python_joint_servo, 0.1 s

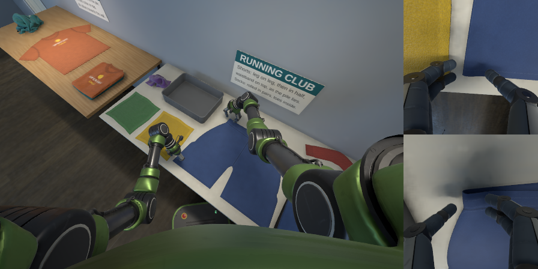R joints 11 36 38 40 -57 104, 692 -277 851, 0 0 -100, -68 -74 0, 45, tips 0 -31 145, 12 31 147, -12 31 147. L joints -9 7 82 34 -110 62, 455 105 850, 0 0 -100, -68 -73 0, 46, tips 0 32 146, 12 -31 147, -12 -31 147. Torso joints 745. Base. Camera 101 -8 1733, 48 -5 -88, -11 -99 0
right.servo_j([0.190, 0.630, 0.663, 0.704, -1.001, 1.821])
right.gripper.move(0.045)
right.move_thumb(0.000, -0.031, 0.145)
right.move_index(0.012, 0.031, 0.147)
right.move_middle(-0.012, 0.031, 0.147)
left.servo_j([-0.151, 0.124, 1.427, 0.601, -1.924, 1.079])
left.gripper.move(0.046)
left.move_thumb(0.000, 0.032, 0.146)
left.move_index(0.012, -0.031, 0.147)
left.move_middle(-0.012, -0.031, 0.147)
torso.move(0.745)
base.move(0.000, 0.000, 0.000)

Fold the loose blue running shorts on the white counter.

right.servo_j([0.190, 0.614, 0.715, 0.690, -1.028, 1.846])
right.move_thumb(0.000, -0.032, 0.146)
left.servo_j([-0.152, 0.120, 1.452, 0.605, -1.938, 1.091])
torso.move(0.731)
